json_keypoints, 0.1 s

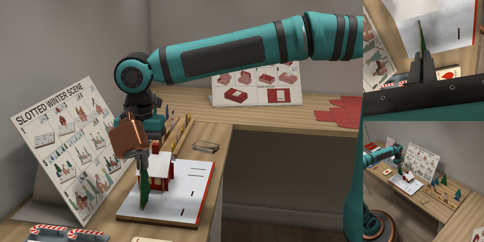R 567 188 132, -3 -1 -100, -97 -25 3, 2. Base. Camera 104 933 548, 41 -85 -33, -90 -43 0
{"arm": {"points": [570.6, 188.8, 252.2, 577.5, 190.4, 131.9, 555.8, 184.8, 132.7]}, "base": [0.0, 0.0, 0.000]}

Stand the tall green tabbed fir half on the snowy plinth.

{"arm": {"points": [571.8, 189.5, 245.0, 577.0, 189.9, 124.7, 557.2, 184.9, 125.5]}, "base": [-0.1, 0.1, 0.000]}
